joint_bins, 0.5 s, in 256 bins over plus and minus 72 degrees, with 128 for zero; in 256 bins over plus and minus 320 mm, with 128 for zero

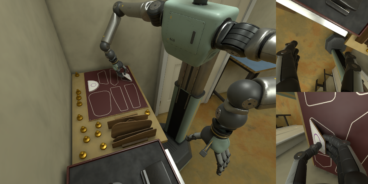R joints 57 86 -107 101 -62 2 123, 167 -500 901, -40 14 -91, 85 -33 -42, 1, tips 0 -9 144, 23 10 147, 0 9 148, -23 10 147. L joints 128 75 -136 128 -78 2 -131, 379 381 1116, -1 0 -100, 0 -100 0, 126, tips 0 76 145, 23 -74 147, 0 -74 147, -23 -74 147. Torso joints 921. Base. Camera 758 417 1676, -47 -57 -67, -78 63 2

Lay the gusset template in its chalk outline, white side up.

134 122 118 123 132 129 126 33 128 124 128 128 132 128 128 132 127 128 131 128 128 128 128 128 128 128 128 255 128 128 128 128 128 128 128 128 128 128 128 128 128 128 128 128
